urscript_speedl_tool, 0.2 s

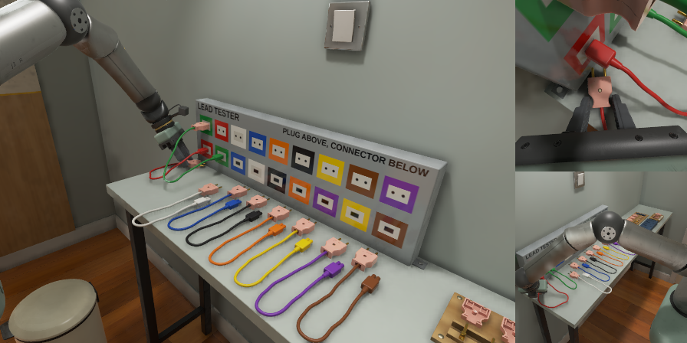R -216 385 917, 50 87 -5, -11 1 -99, 33. Camera 403, 2 41 91, 100 -4 0

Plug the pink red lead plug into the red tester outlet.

speedl(in_tool([0.000, 0.000, 0.000, 0.00, 0.00, 0.00]), a=5)
rq_move(255)
